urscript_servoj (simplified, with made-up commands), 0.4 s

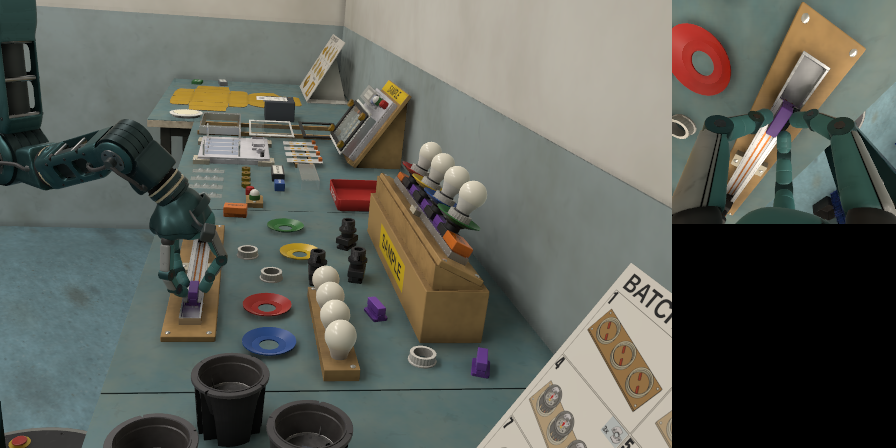R joints 28 -6 117 27 -75 145, 392 -104 839, 8 3 -100, -98 -15 -8, 22, tips 0 -24 152, 14 8 150, -15 8 150. Torso joints 711. Base. Camera 630 -1074 1318, -1 94 -34, 100 4 7
servoj([0.4950, -0.1119, 2.0502, 0.4656, -1.3034, 2.5233])
rq_move(218)
set_thumb([0.000, -0.024, 0.152])
set_index([0.014, 0.008, 0.150])
set_middle([-0.015, 0.008, 0.150])
set_torso([0.711])
set_base([0.000, 0.000, 0.0000])

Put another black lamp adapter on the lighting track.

servoj([0.3628, 0.0055, 2.0869, 0.4021, -1.4328, 2.6334])
rq_move(172)
set_thumb([0.000, -0.033, 0.152])
set_index([0.028, 0.016, 0.152])
set_middle([-0.028, 0.016, 0.152])
